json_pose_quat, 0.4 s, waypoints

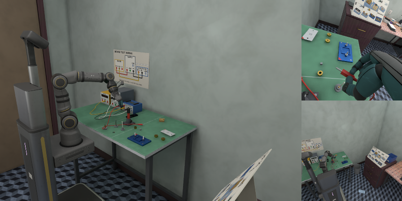R 345 -196 160, 32 -6 -94, -49 -87 -11, 0, tips 15 30 90, 15 47 91, 6 38 52. Base. Camera -568 -1264 649, 71 63 -30, 67 -74 2
{"arm": {"position": [0.345, -0.196, 0.160], "rotation": [0.011, -0.952, 0.258, -0.167], "gripper": 0.000, "thumb": [0.015, 0.030, 0.090], "index": [0.015, 0.047, 0.091], "middle": [0.006, 0.038, 0.052]}, "base": [0.000, 0.000, 0.000]}

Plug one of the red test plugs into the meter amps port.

{"arm": {"position": [0.298, -0.171, 0.200], "rotation": [-0.018, -0.938, 0.219, -0.268], "thumb": [0.016, 0.042, 0.084], "index": [0.018, 0.035, 0.083]}}
